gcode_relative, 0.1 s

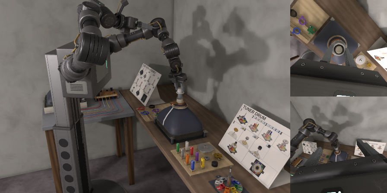R 385 -124 1495, 61 74 -29, 78 -61 8, 110. L 575 232 1059, 17 29 -94, 85 -53 -1, 36. Base. Camera 599 -1378 1650, -15 92 -37, 99 15 -1

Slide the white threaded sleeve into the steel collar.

T2 G91 G1 X-0.1 Y0.1 Z-6.3 A0.0 B0.0 C0.0 S29.7
